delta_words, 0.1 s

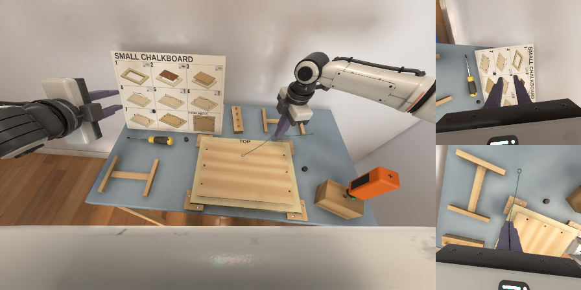R 231 490 369, 0 100 -3, 15 -3 -99, 1. L -295 318 362, 0 52 85, 1 -85 52, 30. Base. Head 0 57. Camera 570, 0 84 55, 100 0 0

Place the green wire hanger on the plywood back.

R left 55 up 2 near 9 tipaway 1 cw 15 close 1 L right 0 B500500500
